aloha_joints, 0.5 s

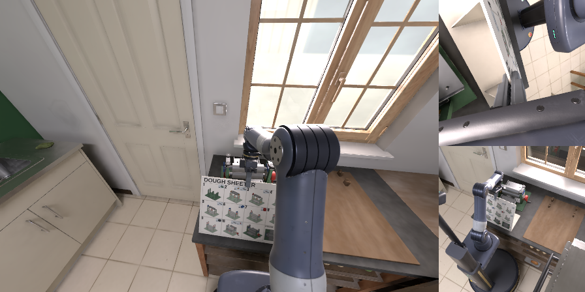R joints -9 38 75 5 94 99, 450 79 261, -46 2 -89, -89 3 46, 3. Torso joints 559. Base. Camera 27 163 798, 78 8 -61, 10 -99 0
[-0.149, 0.663, 1.312, 0.086, 1.638, 1.735, 0.03, 0.559, 0.000, 0.000, 0.000]

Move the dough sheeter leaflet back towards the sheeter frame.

[-0.148, 0.670, 1.311, 0.087, 1.638, 1.733, 0.00, 0.559, 0.000, 0.000, 0.000]
